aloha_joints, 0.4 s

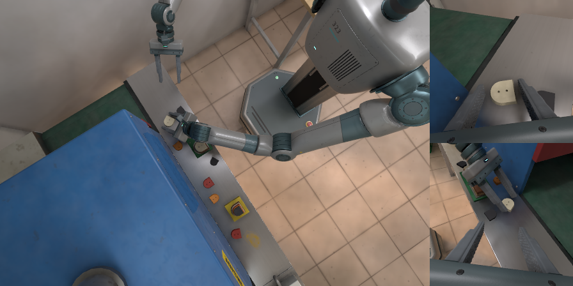R joints 35 69 -49 105 94 -45 -36, 594 -344 135, 39 56 -73, 82 -57 0, 68. L joints 39 -6 -47 64 37 -50 -18, 706 -219 20, 39 -62 -68, -85 -53 0, 67. Torso joints 726. Base. Camera 640 79 1143, -6 -8 -100, -84 54 1
[0.680, -0.100, -0.828, 1.119, 0.645, -0.866, -0.307, 0.52, 0.604, 1.206, -0.856, 1.838, 1.636, -0.780, -0.627, 0.53, 0.726, 0.000, 0.000, 0.000]

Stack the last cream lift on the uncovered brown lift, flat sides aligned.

[0.678, -0.100, -0.829, 1.118, 0.643, -0.865, -0.307, 0.21, 0.604, 1.206, -0.856, 1.838, 1.636, -0.780, -0.627, 0.53, 0.726, 0.000, 0.000, 0.000]
